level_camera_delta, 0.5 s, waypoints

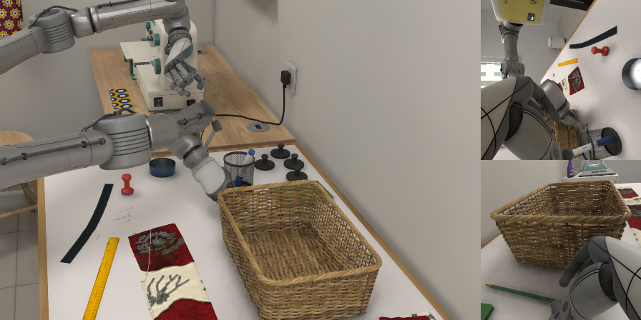R 35 780 1322, 61 78 16, 25 0 -97, 10, tips 17 32 123, 18 70 124, 7 47 80, -11 43 72. L -102 598 1605, 62 69 -37, 51 0 86, 27, tips 15 -21 122, 16 -81 123, 7 -47 80, -11 -43 71. Camera 820, 2 45 89, 100 -4 0

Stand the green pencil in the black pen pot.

R513518499500500500499t500501499i500500500m500500500r500500500 L500501499500500500499t500500500i500500500m500500500r500500499
